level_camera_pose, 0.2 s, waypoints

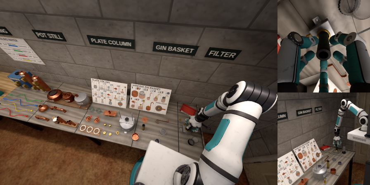R 479 923 337, 0 100 0, -99 0 11, 45, tips 0 -31 146, 31 -10 146, 18 24 147, -18 25 147, -28 -9 147. Base. Camera 1812, 0 79 62, 100 0 0
R620731334500600500401500511045t500500500i500500500m500500500r500500500l500500500 B500500500

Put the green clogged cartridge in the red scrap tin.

R620732334500600500401500511037t500504500i496501500m497495500r503496500l506502500
